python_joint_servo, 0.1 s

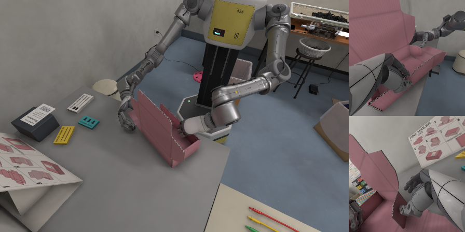R joints 28 28 -7 80 73 -35 31, 798 -254 852, 31 89 -34, 95 -29 11, 46, tips 14 20 134, 25 83 135, 7 83 135, -12 83 131. L joints 68 20 -50 55 93 -60 -10, 752 -44 849, -32 -28 -91, -62 78 -3, 0, tips 18 -45 133, 23 -61 135, 5 -55 135, -11 -54 131. Torso joints 672. Base. Camera 1254 47 1484, -65 -19 -74, -34 94 6
right.servo_j([0.490, 0.495, -0.115, 1.398, 1.282, -0.616, 0.541])
right.gripper.move(0.046)
right.move_thumb(0.014, 0.020, 0.134)
right.move_index(0.025, 0.083, 0.135)
right.move_middle(0.007, 0.083, 0.135)
right.move_ring(-0.012, 0.083, 0.131)
left.servo_j([1.182, 0.345, -0.876, 0.969, 1.617, -1.046, -0.170])
left.gripper.move(0.000)
left.move_thumb(0.018, -0.045, 0.133)
left.move_index(0.023, -0.061, 0.135)
left.move_middle(0.005, -0.055, 0.135)
left.move_ring(-0.011, -0.054, 0.131)
torso.move(0.672)
base.move(0.000, 0.000, 0.000)

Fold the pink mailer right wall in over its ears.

right.servo_j([0.503, 0.457, -0.091, 1.347, 1.400, -0.618, 0.489])
right.gripper.move(0.042)
right.move_thumb(0.014, 0.026, 0.134)
right.move_index(0.025, 0.080, 0.135)
right.move_middle(0.007, 0.081, 0.135)
right.move_ring(-0.012, 0.080, 0.131)
left.servo_j([1.179, 0.340, -0.881, 0.954, 1.614, -1.046, -0.177])
left.move_thumb(0.015, -0.072, 0.120)
left.move_index(0.022, -0.043, 0.127)
left.move_middle(0.006, -0.047, 0.130)
left.move_ring(-0.011, -0.055, 0.131)
